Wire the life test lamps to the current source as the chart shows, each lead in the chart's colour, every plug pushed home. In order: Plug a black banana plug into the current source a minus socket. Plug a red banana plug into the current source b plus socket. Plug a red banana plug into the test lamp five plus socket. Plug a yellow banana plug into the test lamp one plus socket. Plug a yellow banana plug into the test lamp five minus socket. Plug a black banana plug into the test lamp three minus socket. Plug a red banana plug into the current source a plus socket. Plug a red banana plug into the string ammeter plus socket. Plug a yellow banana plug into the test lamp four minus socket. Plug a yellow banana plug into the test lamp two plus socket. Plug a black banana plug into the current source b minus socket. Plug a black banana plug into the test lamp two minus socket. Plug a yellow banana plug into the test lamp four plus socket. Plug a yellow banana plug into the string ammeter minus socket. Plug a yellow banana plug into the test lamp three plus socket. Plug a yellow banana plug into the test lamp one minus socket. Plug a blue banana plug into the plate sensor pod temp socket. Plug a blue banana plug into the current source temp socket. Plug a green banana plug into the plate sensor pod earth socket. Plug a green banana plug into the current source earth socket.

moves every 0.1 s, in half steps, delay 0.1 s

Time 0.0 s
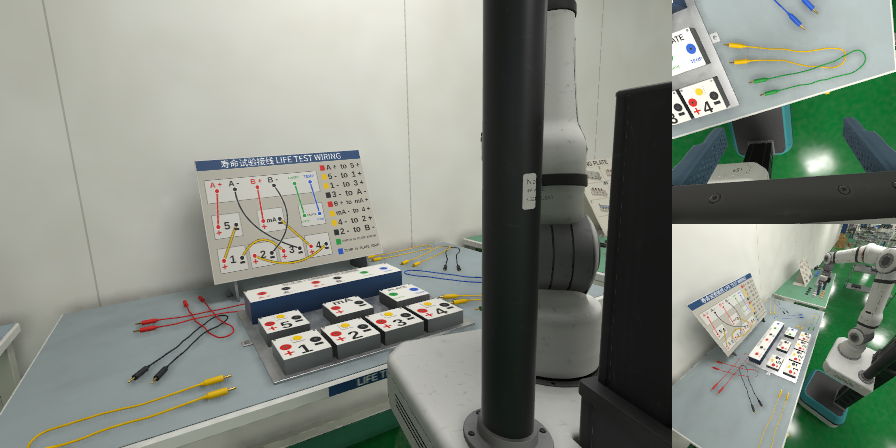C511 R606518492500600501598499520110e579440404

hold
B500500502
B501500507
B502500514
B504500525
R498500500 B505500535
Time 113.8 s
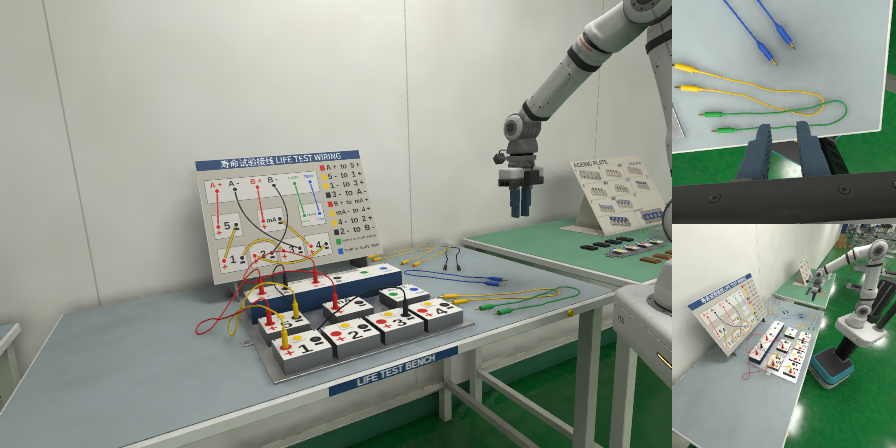C511 R622551513499600500593501537023e651442441

B524508462
B534506436
R500502502 B542504412
R504500502 B548501394
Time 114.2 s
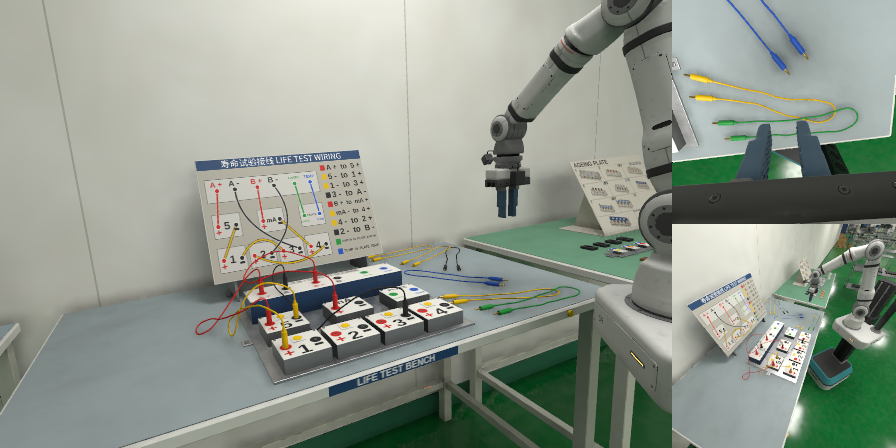C511 R614551519500600500594500533023e640442445

B550499383
B549499380
R504498498 B545496386
B540494401
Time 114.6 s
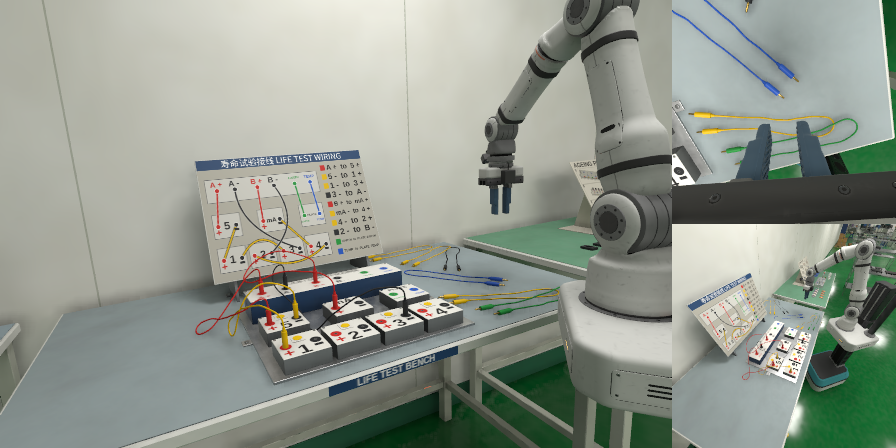C511 R616551530500600500599500517023e630442452

B528495421
B516494444
R502498496
R498502502
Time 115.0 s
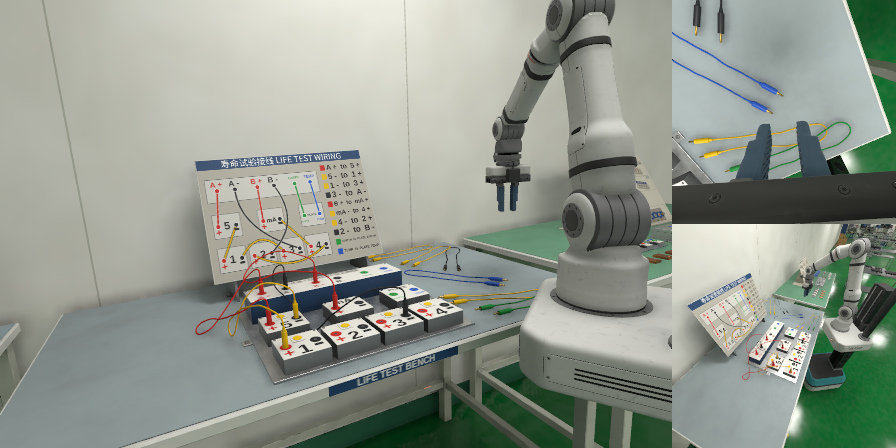C511 R624551537500600500600500501023e625442459

R496500500
hold
hold
hold
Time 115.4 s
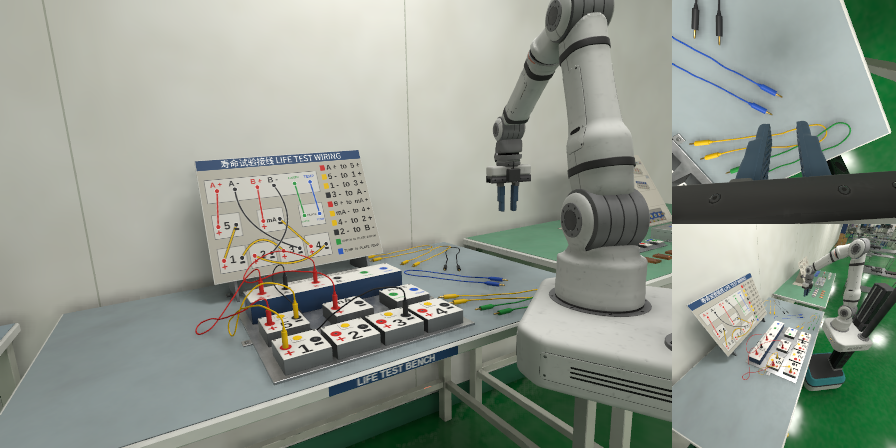C511 R624551538500600500600500500023e625442460

hold
hold
R487488510490508499503 B500500500
R470476522480518500500
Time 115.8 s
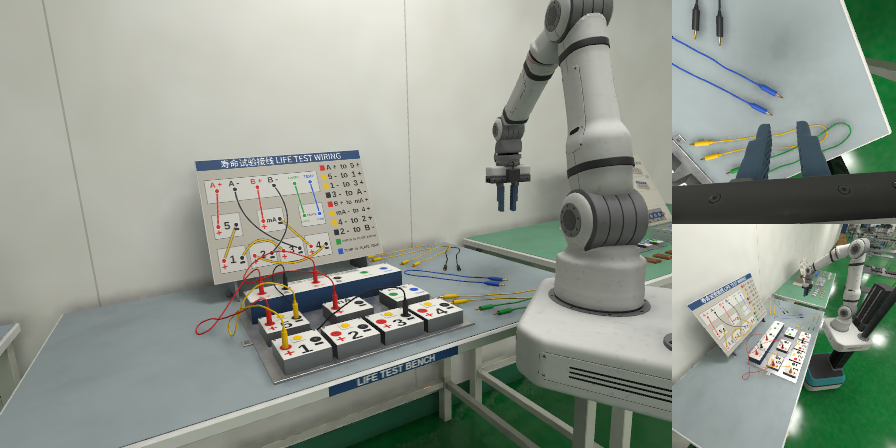C511 R624550538500600498600500498023e624442461

R447476542470526501500
R434484552464530504500
R421492562463532508500
R411498569461534511500
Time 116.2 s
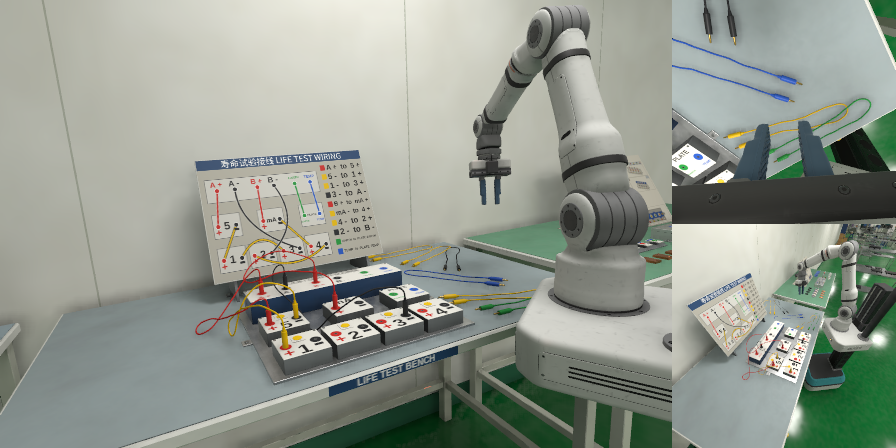C511 R613547547496598479598500481026e622446473

R406500571461534513500
R406504573463534514500
R402510574464534518500
R404516574466536520500
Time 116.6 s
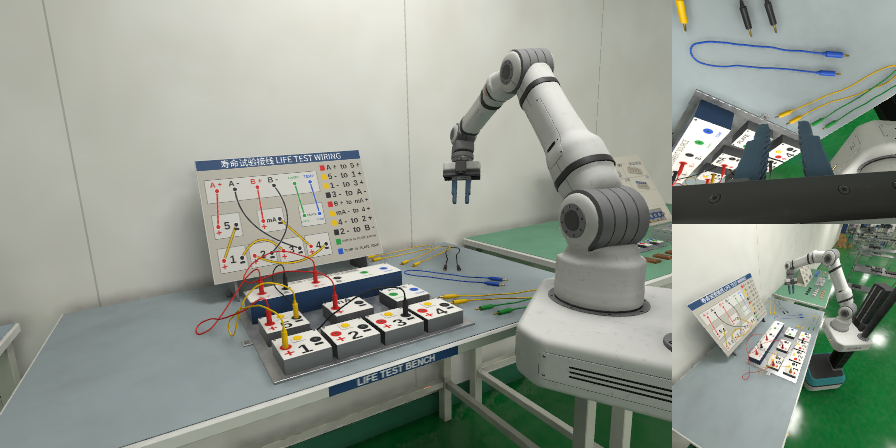C511 R594547561481588457591499458026e617461497

R406528575466536522500
R410538571469534524500
R419560564473532523500
R432576554476528521500
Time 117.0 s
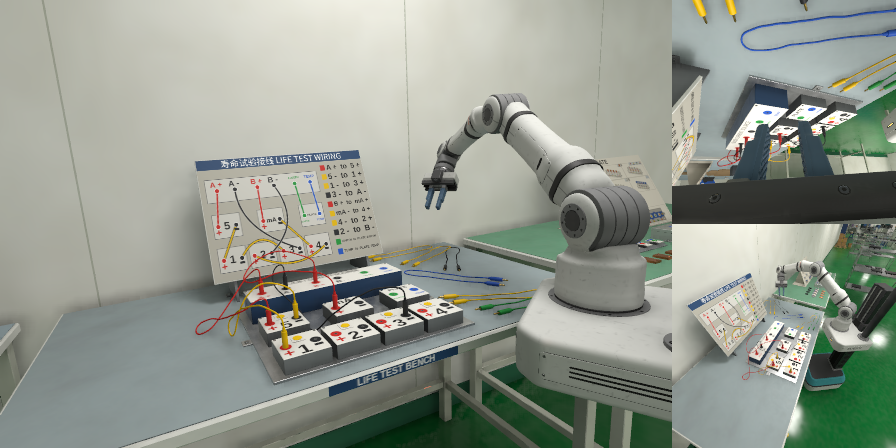C511 R575553575457572445579499438026e613483516

R449594542482524518500
R465606530488518516500
R480608516491512511500
R489600509495508507500
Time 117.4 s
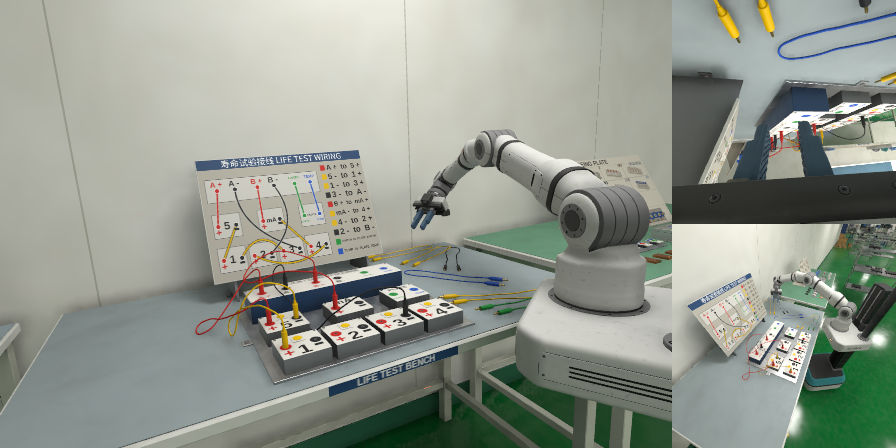C511 R566575583442559444569499427026e612510528

R495584505
R498568502
R500538500502502502500
R502514500
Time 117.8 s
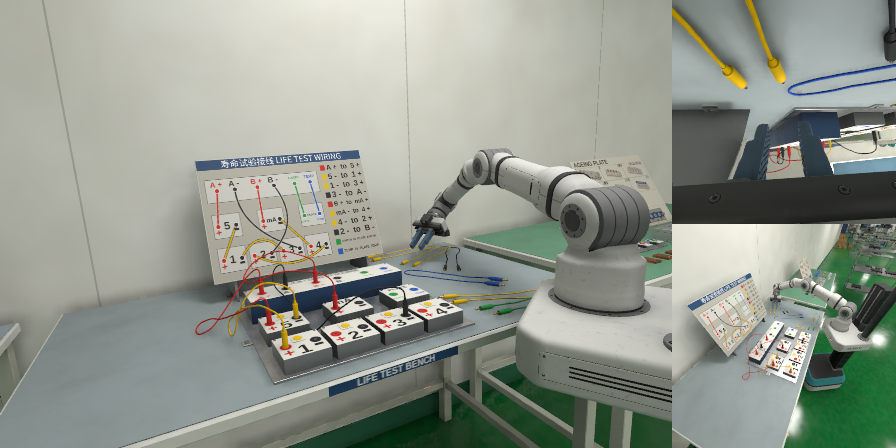C511 R565589583439557445567500426026e612519531

R502500500
hold
hold
R498518502
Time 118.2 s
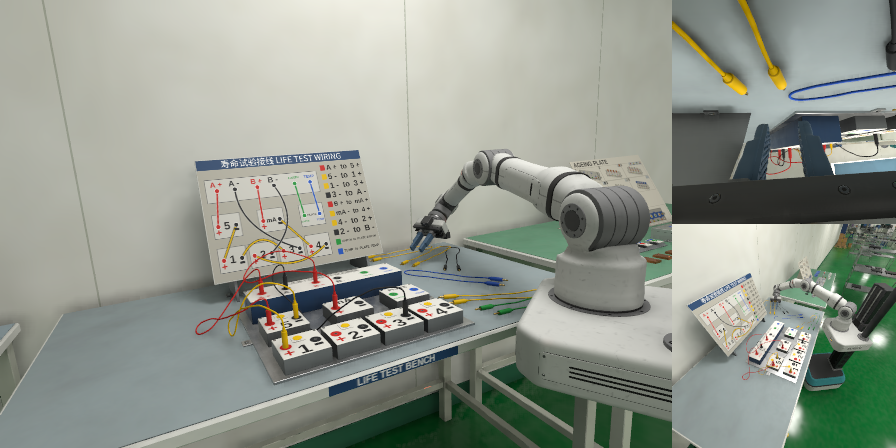C511 R565589583439557445567500426026e612518531

R498536504
R498550504
R500548502500498500500
R500540500
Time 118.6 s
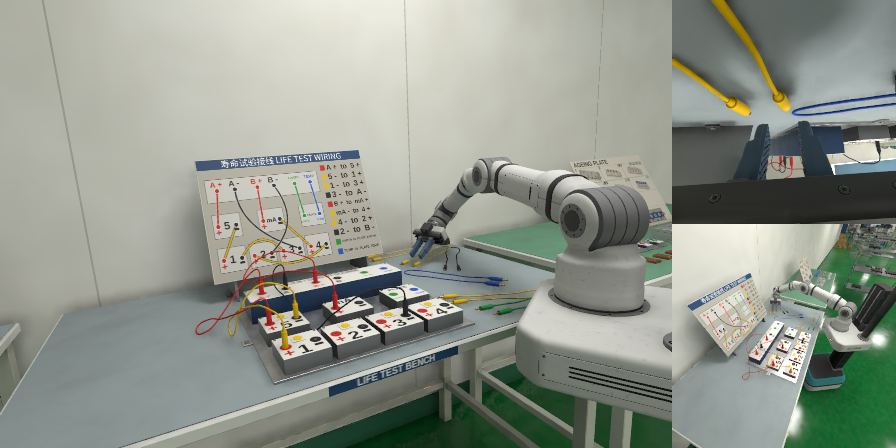C511 R565596584439557445567500426026e612524532

R500532500
R500518500
hold
hold
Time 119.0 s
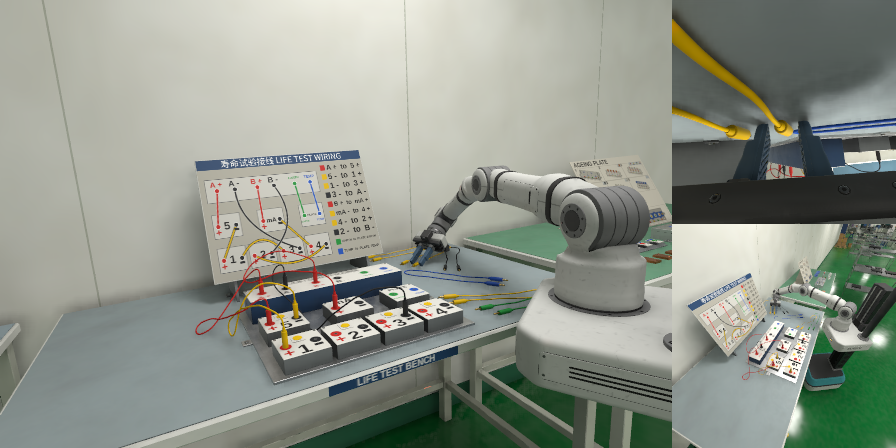C511 R565602584440557445568500426026e612530532

R500500500500500500474
hold
hold
hold
hold
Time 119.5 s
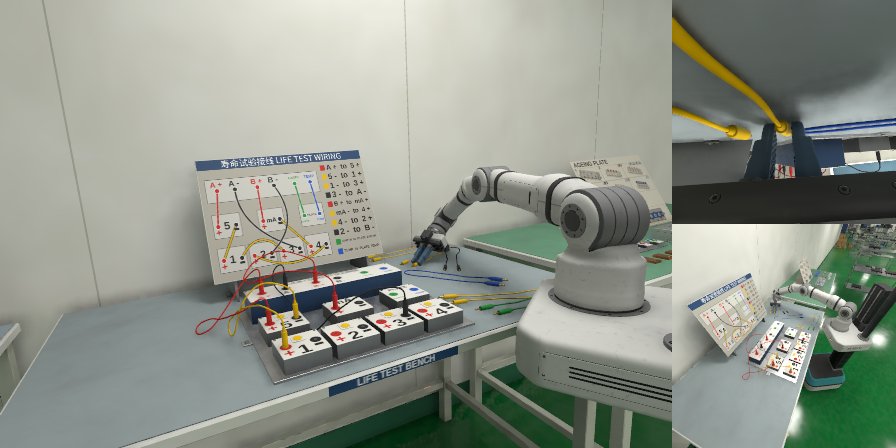C511 R565602584440557445568500426011e612530532

hold
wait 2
R500472500
R500442498500500498500
R499412492504500496500
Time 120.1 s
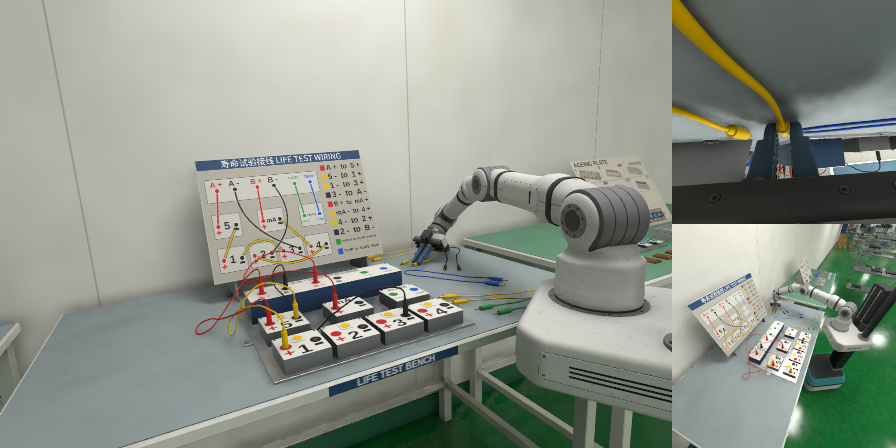C511 R565601584440557445568500426011e612529532

R500402484507500493500
R498394468513500486500
R498396448518498480500
R495410424523498473500
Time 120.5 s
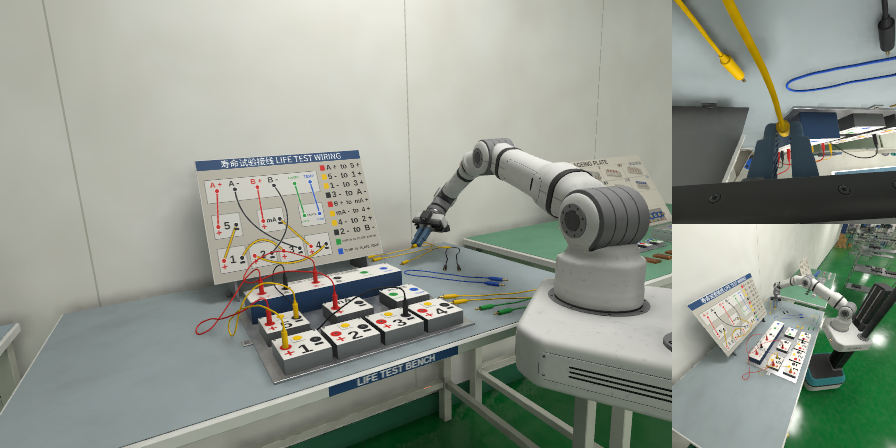C511 R564579580443565449567500426011e610498524

R497430408527496471500
R496450394529496468500
R495462388528496467500
R494474382528498467500
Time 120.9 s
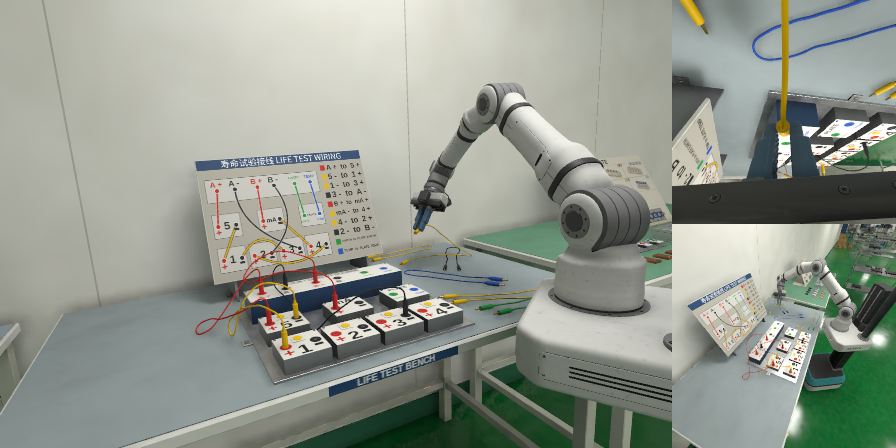C511 R564566561459583462569501427011e606467501

R496482380528498467500
R496486380528498467500
R494490380529498468500
R494492380529496468500
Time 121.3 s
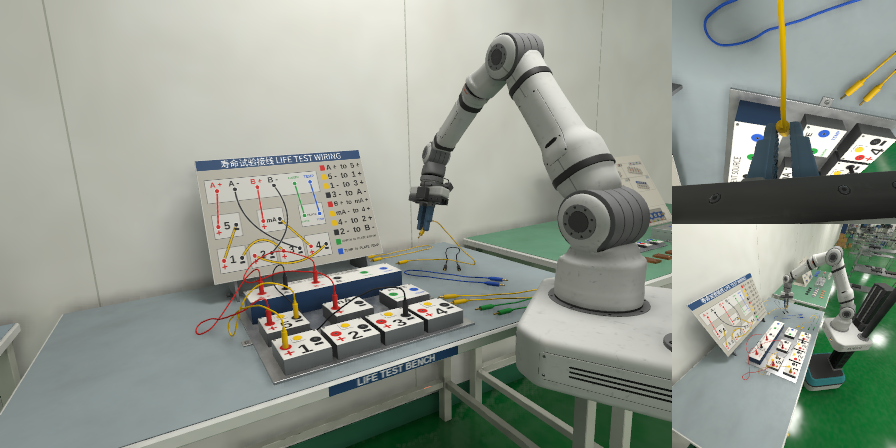C511 R562562537480596481569500428011e604450476

R496494380529496468500
R496496382531498468500
R496500382531498468500
R494500382531498468500
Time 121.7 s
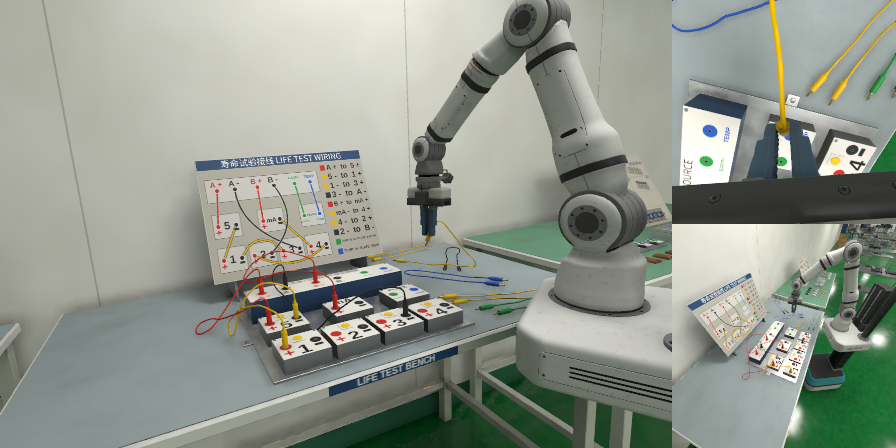C511 R561561512502600502571500429011e606442454

R494502382531498468500
R497504384532498466500
R497510388534500466500
R496526398534500466500
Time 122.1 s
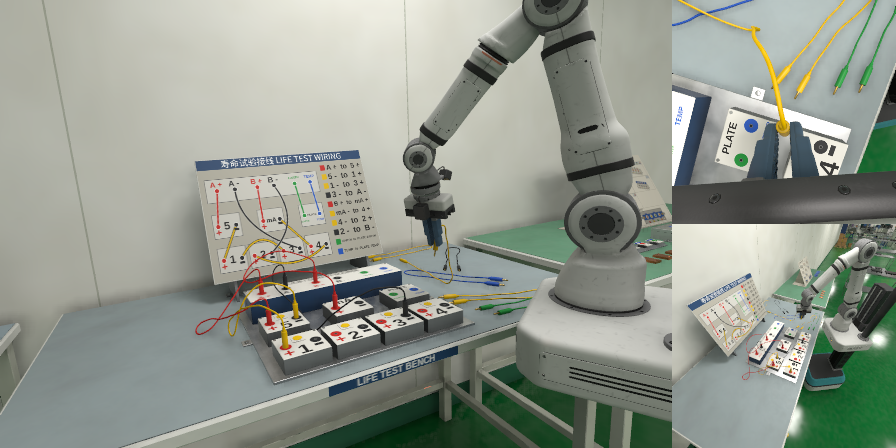C511 R560562491521595522572500431011e605440444

R496546414533500468500
R498568448522500477500
R500580480
R502574498
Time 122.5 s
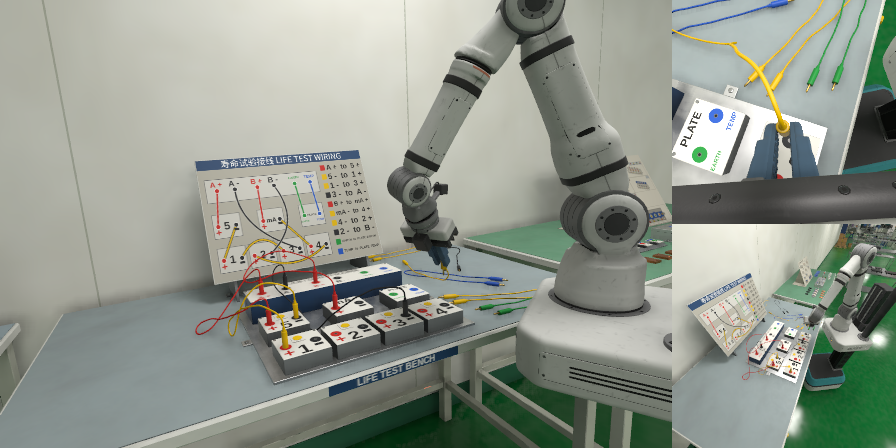C511 R559570473539582542573500432011e588445440

R502558502
R500532500
hold
R500500500
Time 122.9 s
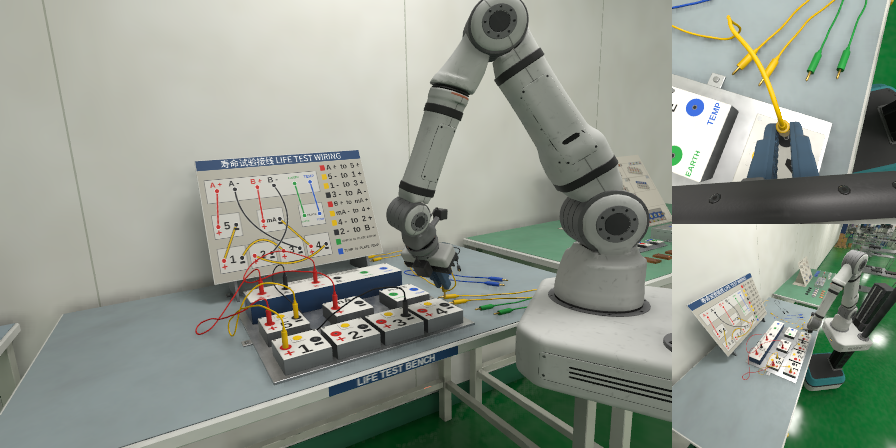C511 R560583473540582542573500431011e576451442

hold
hold
R500510496
R497518494
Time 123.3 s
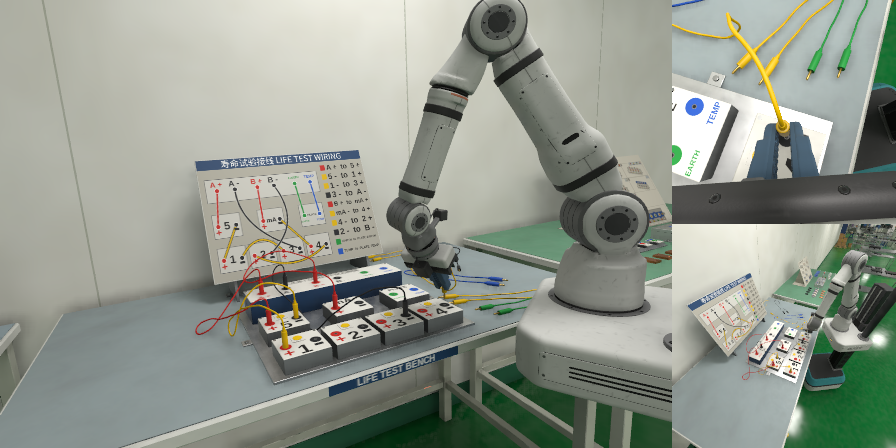C511 R560583473540582542573500431011e576451442

R498520496
R498516500
R500514500
R500514500
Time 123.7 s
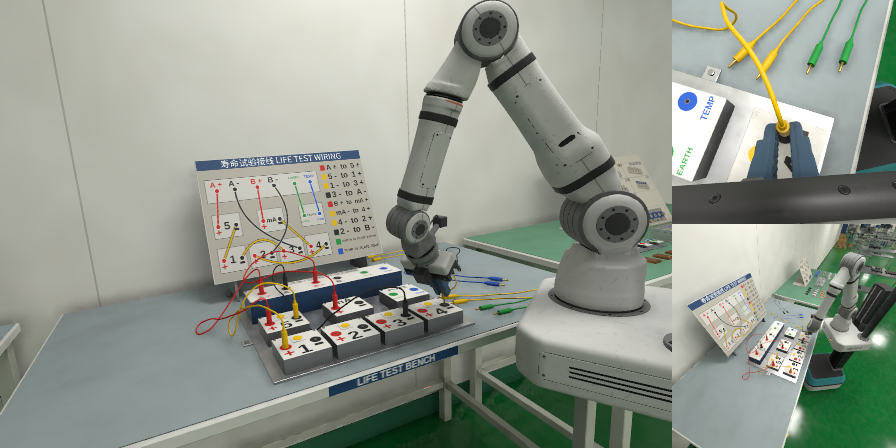C511 R559587472540582542572500431011e572453442

hold
hold
hold
hold
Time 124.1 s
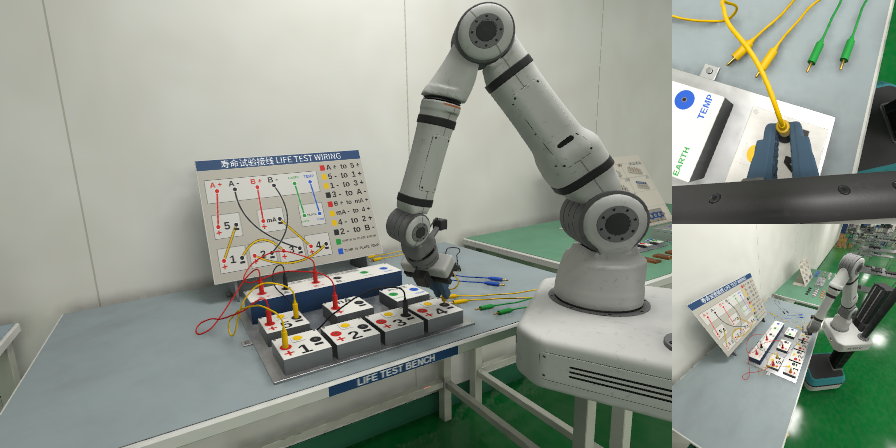C511 R559588472540582542573500431011e571454442

hold
hold
R500512500
R502520502
